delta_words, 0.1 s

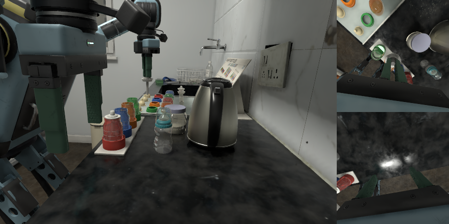R -117 97 257, 0 100 1, -7 1 -100, 89. L -78 73 774, 2 100 0, 53 -1 -85, 11. Base. Camera 276, 1 27 96, 100 -3 0

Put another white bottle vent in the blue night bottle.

R right 0 L left 25 up 4 near 46 tipaway 0 close 11 B500500500
